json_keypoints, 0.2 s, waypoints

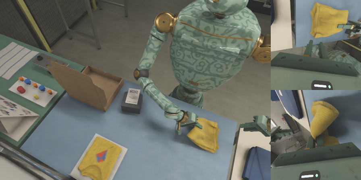R 356 113 97, -18 79 -59, 11 -58 -81, 7. L 296 315 164, -1 -57 -82, -1 -82 57, 22. Base. Camera 854 -15 1060, -49 -26 -83, -43 90 -3
{"right": {"points": [378.2, 18.9, 168.4, 354.7, 120.9, 108.2, 357.7, 105.4, 86.8]}, "left": {"points": [297.0, 383.4, 262.3, 295.3, 298.0, 175.5, 295.8, 332.3, 151.7]}, "base": [0.0, 0.0, 0.000]}

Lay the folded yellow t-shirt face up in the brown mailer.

{"right": {"points": [374.0, 31.8, 197.7, 354.2, 123.0, 121.5, 356.5, 109.3, 107.1]}, "left": {"points": [297.0, 383.5, 262.4, 295.3, 298.1, 175.5, 295.7, 332.5, 151.8]}}
